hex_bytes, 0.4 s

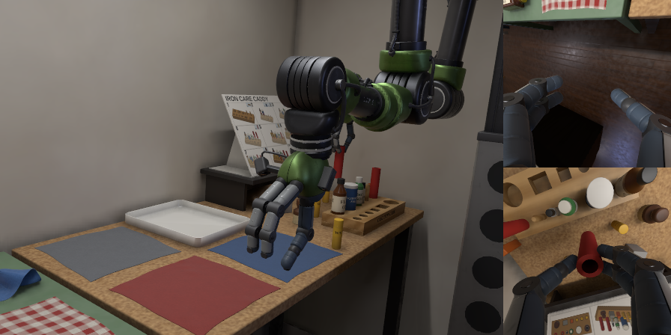R 314 198 1481, -1 100 -2, -77 -2 -63, 22, tips 0 -18 145, 12 21 147, -12 20 146. L 47 224 572, -32 86 -40, 54 52 67, 60, tips 0 39 145, 12 -38 146, -12 -38 146. Base. Camera 1226, 1 19 98, 100 -6 0

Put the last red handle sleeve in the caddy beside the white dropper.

7C24FD7E47E57FC96DF2380080080080080080080080080080080080080080080084B800800800800800800800800800800800800
